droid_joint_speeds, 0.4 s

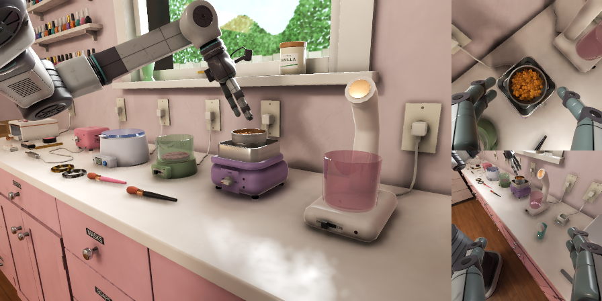R joints 68 34 -38 108 105 -80 55, 568 -5 300, -9 82 -56, 99 13 4, 126, tips 0 -75 146, 12 74 147, -12 74 147. L joints -37 62 70 99 -100 88 -107, 424 663 197, 43 0 -90, 1 -100 0, 100, tips 0 59 145, 12 -58 147, -12 -58 147. Torso joints 233. Camera 313 -70 272, 8 97 -23, 100 -9 -3

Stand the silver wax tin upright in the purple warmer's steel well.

[0.00, 0.00, 0.00, 0.00, 0.00, 0.00, 0.00, 0.00, 0.000, 0.000, 0.000, 0.000, 0.000, 0.000, 0.000, 0.000, 0.000, 0.08, 0.05, 0.29, 0.01, 0.04, 0.37, 0.01, 0.21, 0.000, 0.000, 0.000, 0.000, 0.000, 0.000, 0.000, 0.000, 0.000, 0.000]
